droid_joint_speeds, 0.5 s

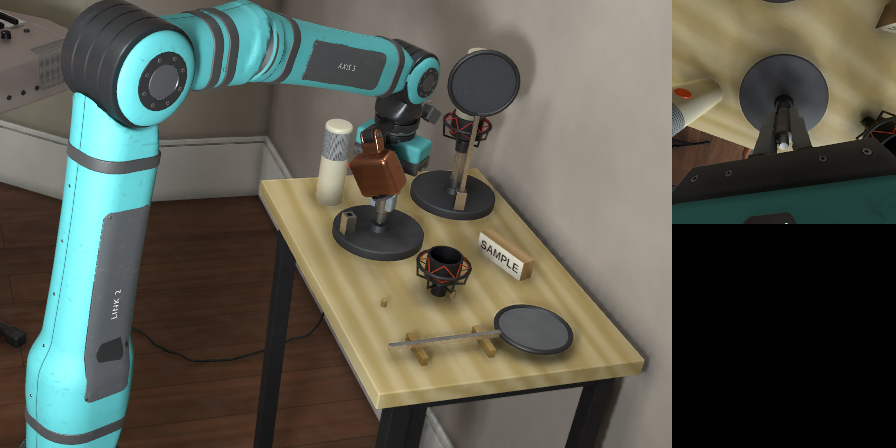R joints -36 2 107 0 71 169, 545 359 68, 0 0 -100, 74 -67 0, 17. Camera 50 -1130 944, 23 83 -51, 97 -20 12

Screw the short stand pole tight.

[0.00, 0.00, 0.00, 0.00, 0.00, -1.48, 0.75]
